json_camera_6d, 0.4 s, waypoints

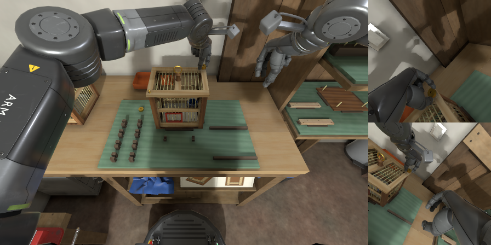R 229 -130 443, 0 62 79, 0 -79 62, 30, tips 15 24 125, 24 69 125, 6 69 125, -10 40 66, -21 39 60. L 77 -230 613, 3 59 81, -26 79 -56, 3, tips 4 -33 124, 27 -58 126, 7 -44 69, -10 -42 61, -22 -40 56. Base. Head 0 50. Camera 1396, 0 -62 -79
{"right": {"position": [0.229, -0.130, 0.443], "rotation": [-1.000, 0.000, 0.003, 0.002, -0.787, 0.616], "gripper": 0.030, "thumb": [0.015, 0.024, 0.125], "index": [0.024, 0.069, 0.125], "middle": [0.006, 0.069, 0.125], "ring": [-0.010, 0.040, 0.066], "little": [-0.021, 0.039, 0.060]}, "left": {"position": [0.077, -0.230, 0.613], "rotation": [0.965, 0.197, -0.175, -0.262, 0.786, -0.560], "gripper": 0.003, "thumb": [0.004, -0.033, 0.124], "index": [0.027, -0.058, 0.126], "middle": [0.007, -0.044, 0.069], "ring": [-0.010, -0.042, 0.061], "little": [-0.022, -0.040, 0.056]}, "base": [0.000, 0.000, 0.000], "head": [0.001, 0.874]}

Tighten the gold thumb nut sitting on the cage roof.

{"right": {"position": [0.229, -0.131, 0.443], "rotation": [-1.000, 0.000, 0.003, 0.002, -0.787, 0.617], "gripper": 0.030, "thumb": [0.015, 0.024, 0.125], "index": [0.024, 0.069, 0.125], "middle": [0.006, 0.070, 0.125], "ring": [-0.010, 0.040, 0.067], "little": [-0.021, 0.039, 0.060]}, "left": {"position": [0.076, -0.230, 0.615], "rotation": [0.964, 0.198, -0.175, -0.263, 0.786, -0.560], "gripper": 0.006, "thumb": [-0.001, -0.031, 0.124], "index": [0.032, -0.061, 0.126], "middle": [0.007, -0.045, 0.069], "ring": [-0.010, -0.042, 0.061], "little": [-0.021, -0.040, 0.055]}, "base": [0.000, 0.001, 0.001], "head": [0.002, 0.874]}
